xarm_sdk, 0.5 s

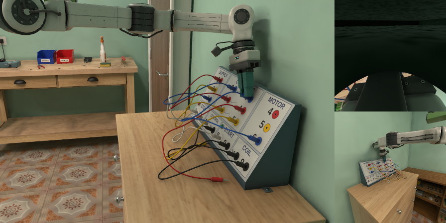R 961 -79 212, 3 -31 -95, 16 -94 31, 11. Base. Camera 544 -863 451, 20 92 -33, 98 -21 1
arm.set_servo_cartesian([961.1, -79.4, 212.1, 161.8, 1.5, 9.5])
arm.set_gripper_position(103)
base.move(0.0, 0.0, 0.0)

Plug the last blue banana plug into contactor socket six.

arm.set_servo_cartesian([960.8, -80.2, 211.5, 161.4, 0.2, 10.2])
arm.set_gripper_position(220)
base.move(0.5, -0.1, 0.0)
